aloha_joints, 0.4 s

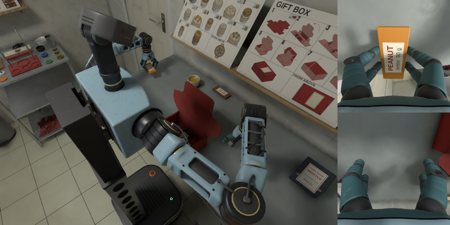R joints 34 86 -34 125 87 -92 -52, 371 -346 971, 0 0 -100, 0 100 0, 112, tips 19 -66 131, 19 66 131, -19 66 131, -19 -67 131. L joints 38 66 -38 75 71 -87 -12, 471 509 870, 1 1 -100, -98 21 0, 46, tips 19 30 130, 19 -32 131, -19 -32 131, -19 31 131. Torso joints 713. Base. Camera -91 -538 1703, 36 56 -75, 79 -60 -6
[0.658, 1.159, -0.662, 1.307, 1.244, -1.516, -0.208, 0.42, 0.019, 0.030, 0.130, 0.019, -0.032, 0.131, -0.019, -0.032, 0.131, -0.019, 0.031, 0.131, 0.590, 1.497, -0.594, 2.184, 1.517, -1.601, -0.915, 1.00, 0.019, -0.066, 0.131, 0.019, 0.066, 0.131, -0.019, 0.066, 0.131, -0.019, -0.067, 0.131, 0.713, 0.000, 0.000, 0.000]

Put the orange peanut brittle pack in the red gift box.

[0.656, 1.209, -0.637, 1.367, 1.282, -1.560, -0.191, 0.29, 0.019, 0.018, 0.128, 0.019, -0.012, 0.126, -0.019, -0.012, 0.126, -0.019, 0.011, 0.126, 0.590, 1.496, -0.595, 2.183, 1.516, -1.602, -0.916, 1.00, 0.019, -0.066, 0.131, 0.019, 0.066, 0.131, -0.019, 0.066, 0.131, -0.019, -0.066, 0.131, 0.713, 0.000, 0.000, 0.000]
